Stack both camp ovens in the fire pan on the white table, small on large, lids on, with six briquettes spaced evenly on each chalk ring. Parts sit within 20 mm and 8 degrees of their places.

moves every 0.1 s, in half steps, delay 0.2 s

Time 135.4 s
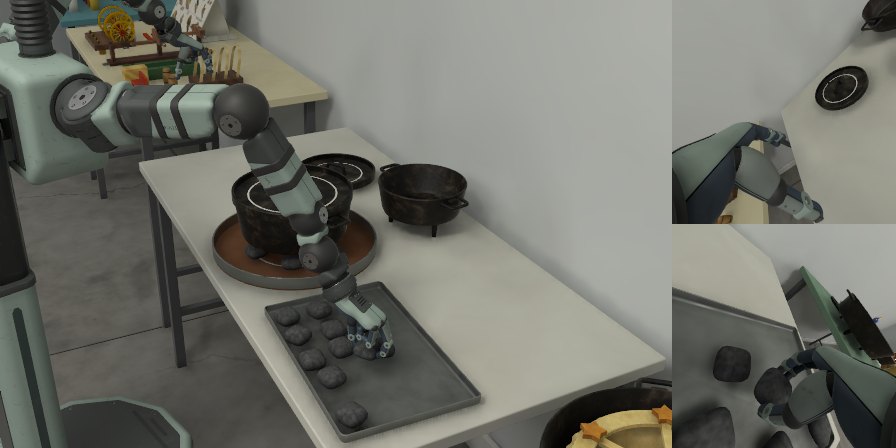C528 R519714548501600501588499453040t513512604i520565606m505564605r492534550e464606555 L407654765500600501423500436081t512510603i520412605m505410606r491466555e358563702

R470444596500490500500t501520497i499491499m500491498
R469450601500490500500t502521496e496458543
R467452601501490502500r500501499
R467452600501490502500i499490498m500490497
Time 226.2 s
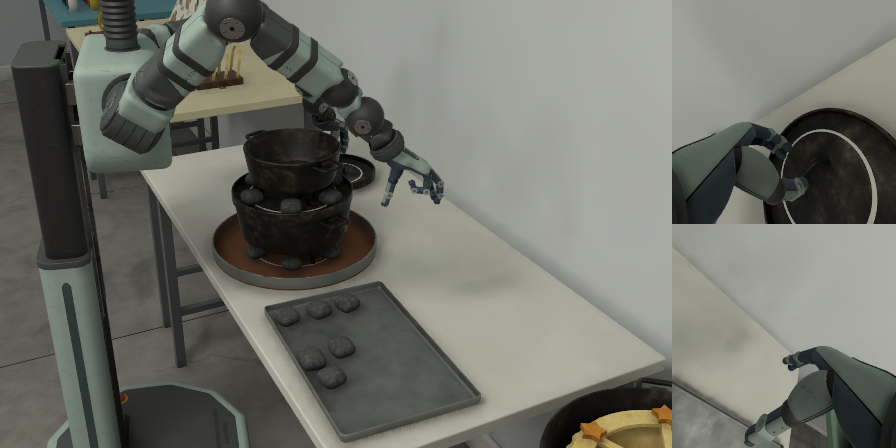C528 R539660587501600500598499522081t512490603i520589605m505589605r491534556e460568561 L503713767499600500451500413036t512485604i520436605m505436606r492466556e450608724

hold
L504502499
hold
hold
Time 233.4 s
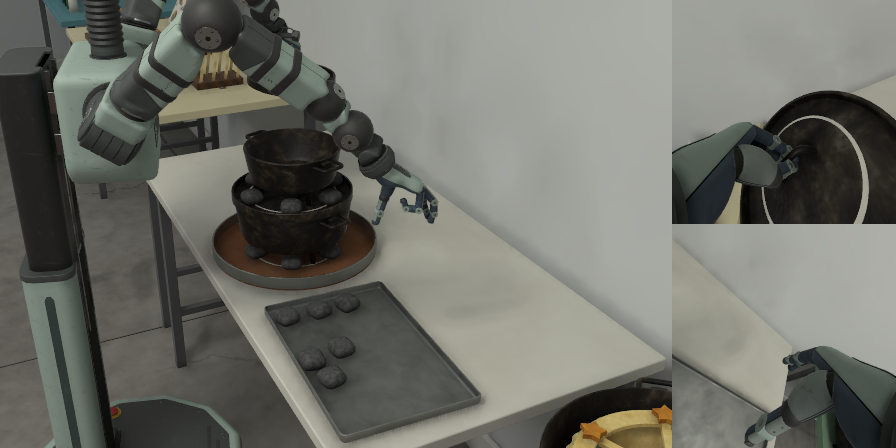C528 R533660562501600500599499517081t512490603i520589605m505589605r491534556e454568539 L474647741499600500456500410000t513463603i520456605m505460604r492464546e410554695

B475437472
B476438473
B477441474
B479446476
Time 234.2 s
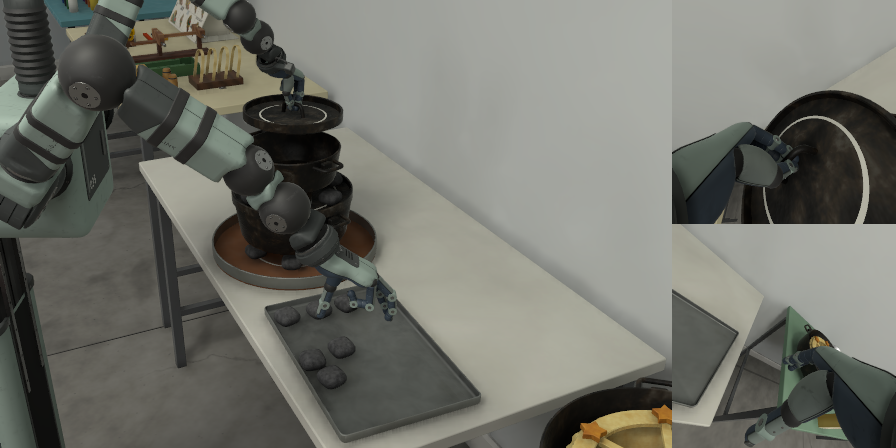C528 R510660487501600500600499502081t512490603i520589605m505589605r491534556e429568478 L478647673500600501443500418000t513463603i520456605m505460604r492464546e409555639

B497492496
hold
hold
hold
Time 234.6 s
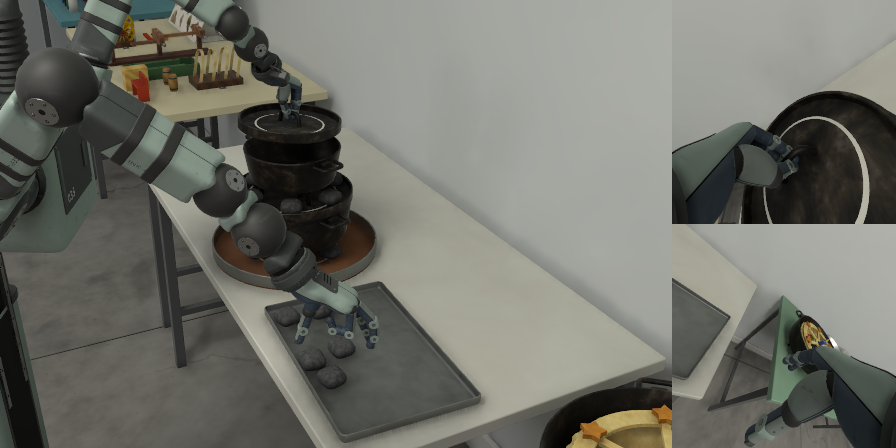C528 R505660474501600500600499499081t512490603i520589605m505589605r491534556e423568467 L477646660500600501441500419000t513463603i520456605m505460604r492464546e408555629

hold
hold
hold
hold
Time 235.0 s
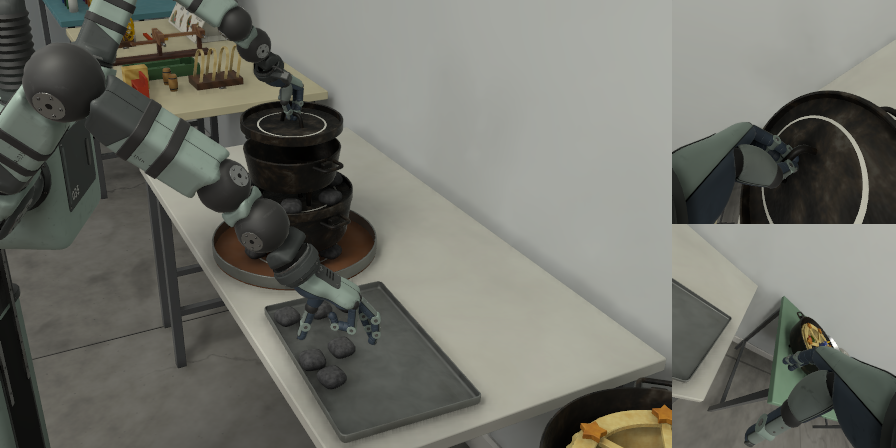C528 R505660476501600499600499499081t512490603i520588605m505589605r491534556e423568467 L478647663500600500441500419000t513463603i520456605m505460604r492464546e407555629

hold
hold
hold
L496500500500506500500
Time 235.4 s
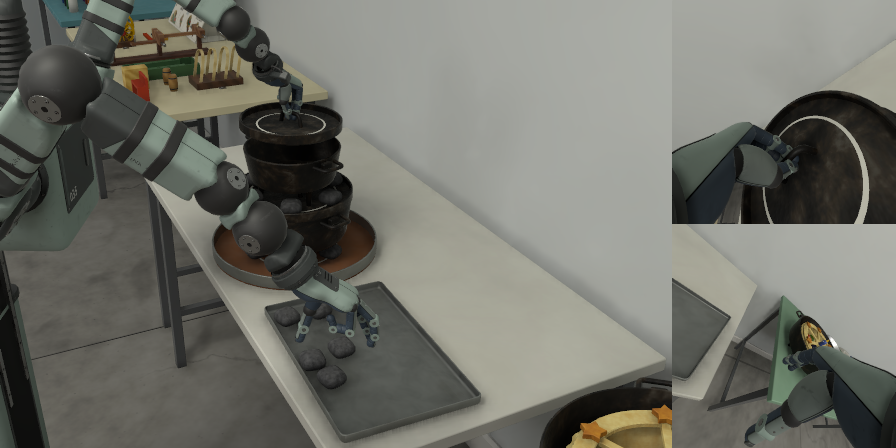C528 R505660475501600500600499499081t512490603i520588605m505589605r491534556e423568467 L478647662500600500441500419000t513463603i520456605m505460604r492464546e407555629

L495518504502512499500
L495528509502514499500
L497526510499512498500
L498520505499508498500
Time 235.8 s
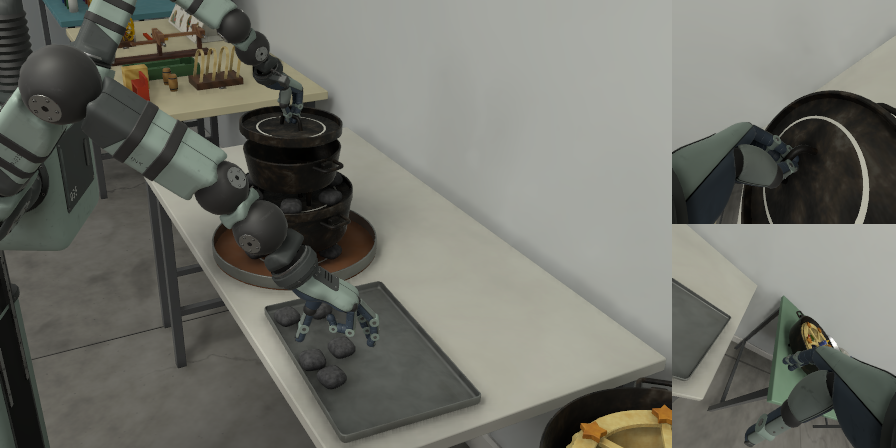C528 R505660475501600500600499499081t512490603i520589605m505589605r491534556e423568467 L478650663499600500438500422000t513463603i520456605m505460604r492464546e408556631

L497514499
L495508493502502499500
L496504495
L497500497
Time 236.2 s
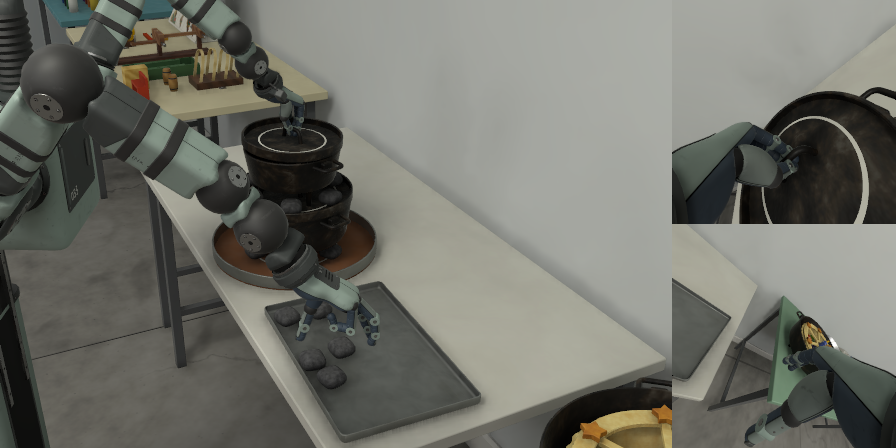C528 R505660476501600499600499499081t512490603i520589605m505589605r491534556e423568467 L478658665500600500433500426000t513463603i520456605m505460604r492464546e411560635

hold
hold
hold
L495506498t502481490i497511495m499509495
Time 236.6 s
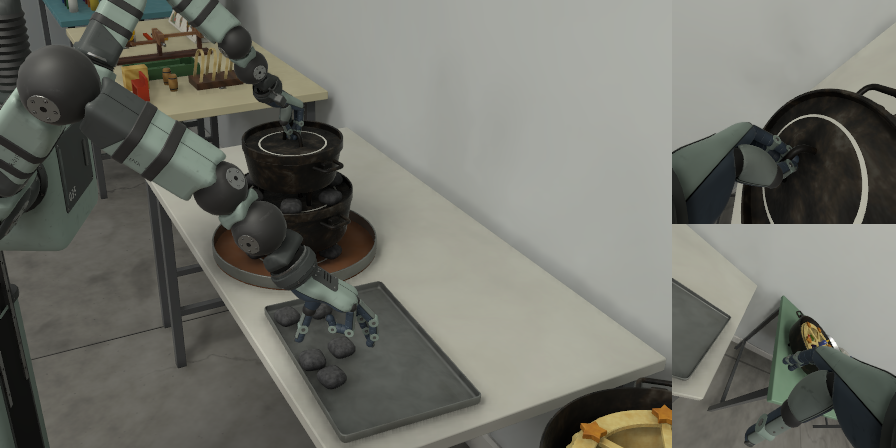C528 R505660475501600500600499499081t512490603i520588605m505589605r491534556e423568467 L478660664500600501433501426000t513462603i520457605m505461604r492464546e412560636

L495508498t500501500i500501500m500501500
Li500499500m500499500
Lt500501500m500499500
L497502499t499500500i500500499m500498500
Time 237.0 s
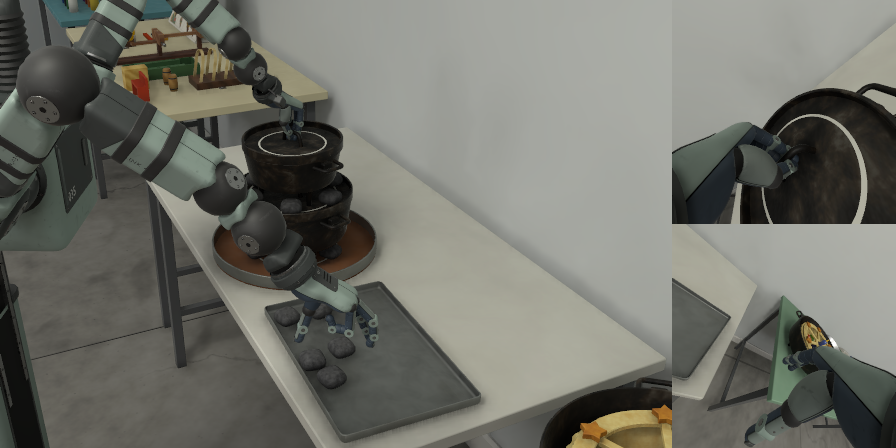C528 R504660475501600500600499499081t512490603i520588605m505589605r491534556e424568467 L478660664501600501433501426000t514463603i520456605m505460604r492464546e413561636

Lt500501500i500499500
Lt499507501i500495500m500492501r500501504
Lt499511501i501491500m500488501r500501505
Lt499514501i500489500m500485501r500500506
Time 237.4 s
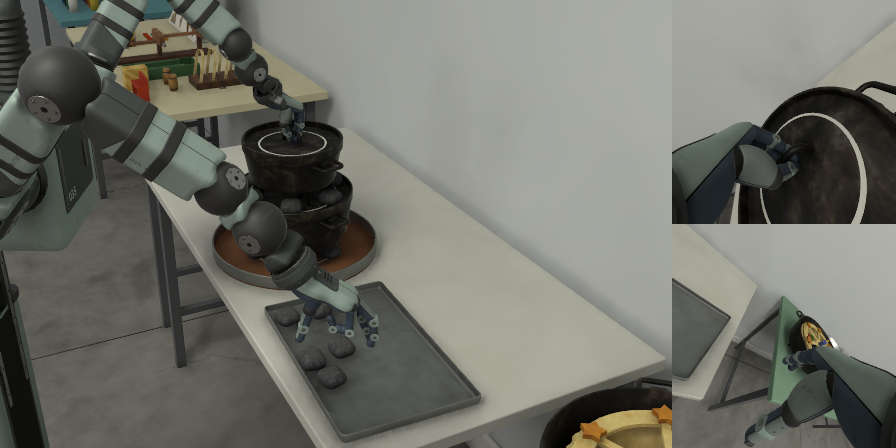C528 R505660475501600500600499499081t512490603i520589605m505589605r491534556e424568467 L478661664500600501433500426000t514464603i520455605m505458604r492464546e413561636

L497494499t500514501i500488501m500486501r500501505
L499468492500504500500t500514500i500488500m500487500r500501504
L501440480500510500500t500513500i500488500m500488500
L506434457500520500500t500513500i500488500m500488500
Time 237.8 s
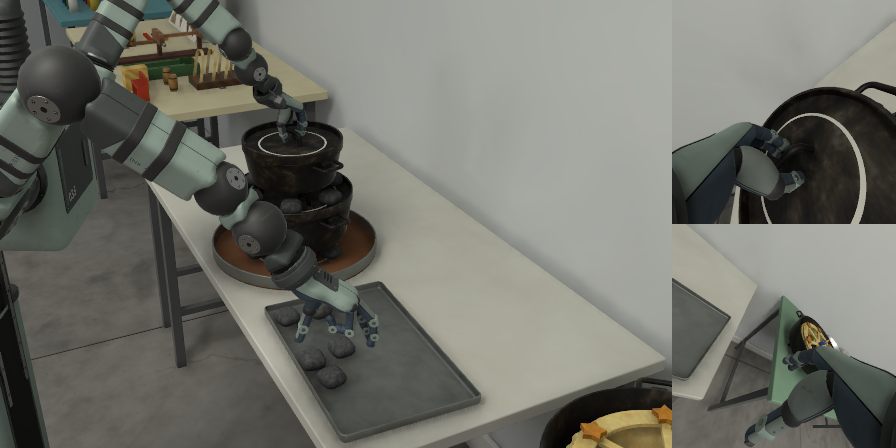C528 R505660475501600500600499499081t512490603i520588605m505589605r491534556e423568467 L478660664500600501432500426025t513479604i520442605m505442605r492465553e413561636

L513444435502532499500t500512500i500488500m500489500
L518466426500538500500t500512500i500489500m500489500
L520484425500538500500i500491500m500491500
L520496425500538500500i500495500
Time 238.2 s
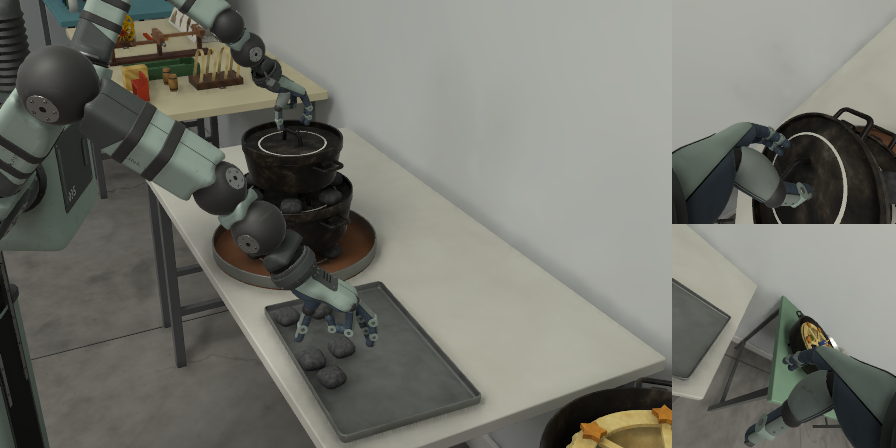C528 R504660475501600500600499499081t512490603i520589605m505589605r491534556e423568467 L480648654500600501421501439055t513494604i520427605m505428605r492466555e406555631

L520498425500538500500
L518500426500538500500
L518502426500538500500
L517508424500538500500
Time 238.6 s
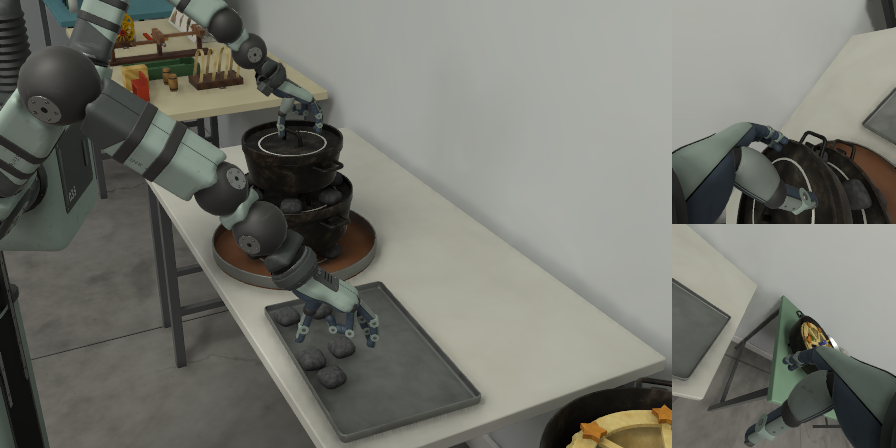C528 R505660475501600500600499499081t512490603i520589605m505589605r491534556e424568467 L484647638500600501407500463068t513501604i520421605m505420605r492466555e405554629

L518514426498538501500
L518524426498538501500
L520534425499538498500
L520548425499538498500
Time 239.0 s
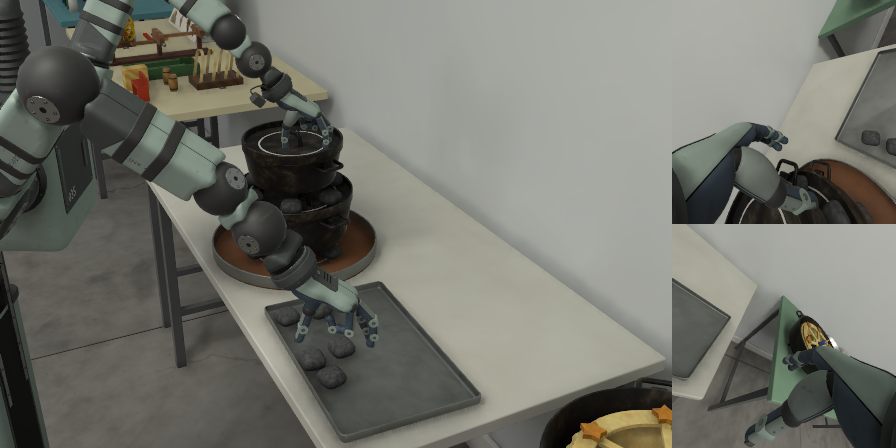C528 R505660475501600500600499499081t512490603i520588605m505589605r491534556e423568467 L488650622499600501400499490068t513501604i520421605m505420605r492466555e408555627

L518560426500538500500
L517570429500538500500
L518576428500538500500
L518580428498536501500
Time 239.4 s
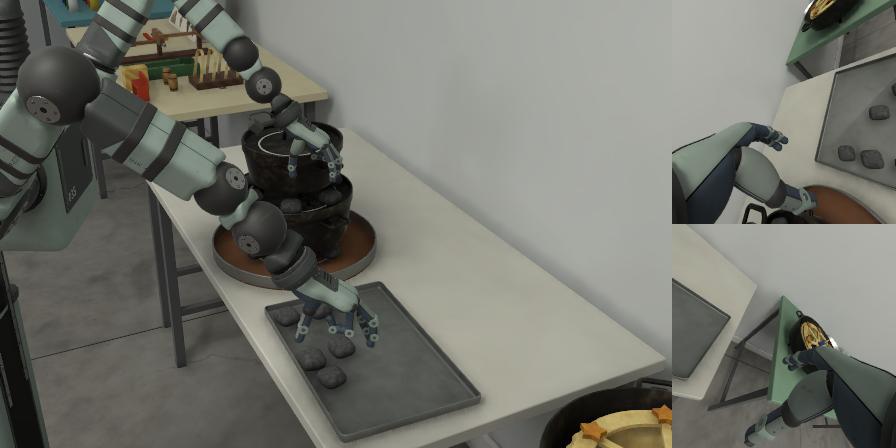C528 R505660475501600500600499499081t512490603i520589605m505589605r491534556e423568467 L492661606500600501402499518068t513501604i520421605m505420605r492466555e419560626

L517580429497536499500
L517580429499536498500
L517578429500536500500
L518578428500536500500
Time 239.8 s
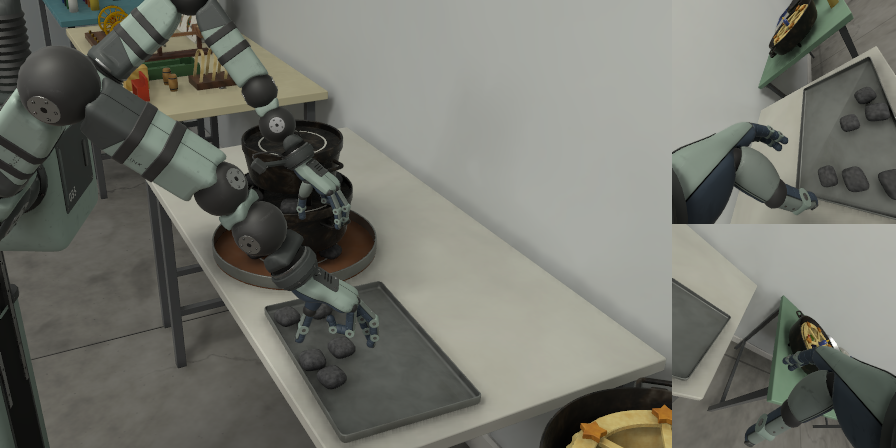C528 R505660475501600500600499499081t512490603i520588605m505589605r491534556e423568467 L496678591499600500410499544068t513501604i520421605m505420605r492466555e434571622

L518578428500538500500
L517580431499538498500
L517580431499536498500
L517578431500534500500
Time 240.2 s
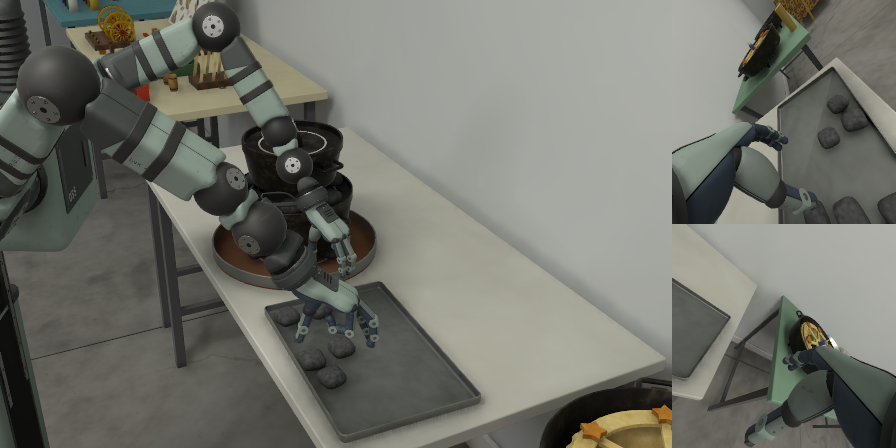C528 R505660475501600500600499499081t512490603i520588605m505589605r491534556e423568467 L500695575499600501425499567068t513501604i520421605m505420605r492466555e446587615

L516574433500534500500
L513562445500530500500
L509546458500522500500
L506524476499512498500
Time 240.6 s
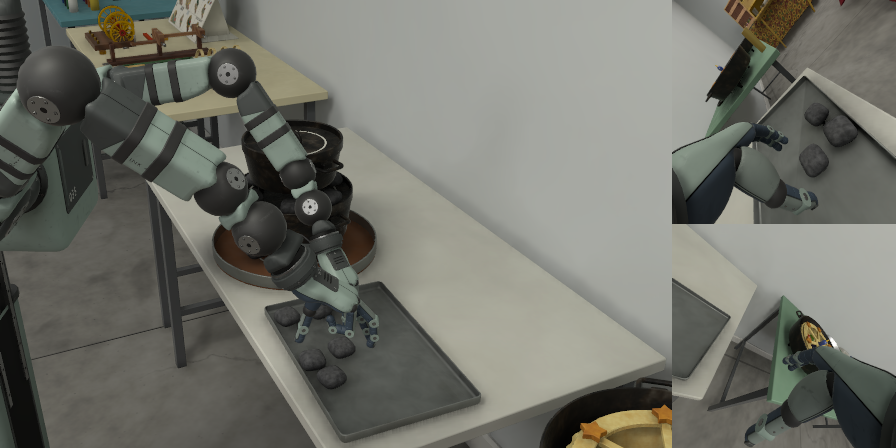C528 R505660475501600500600499499081t512490603i520588605m505589605r491534556e423568467 L504712561499600501445499583068t513501604i520421605m505420605r492466555e454605605

hold
hold
hold
hold
